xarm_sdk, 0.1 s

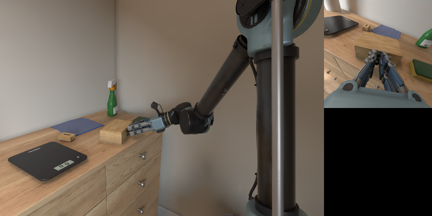R 872 203 51, 40 82 -41, 90 -44 0, 15. Camera 54 321 401, 92 -28 -28, -27 -96 6
arm.set_servo_cartesian([872.0, 203.3, 50.7, -179.8, -66.0, 63.8])
arm.set_gripper_position(103)

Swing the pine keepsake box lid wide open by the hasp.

arm.set_servo_cartesian([872.4, 202.7, 50.5, -179.8, -66.0, 63.7])
arm.set_gripper_position(131)
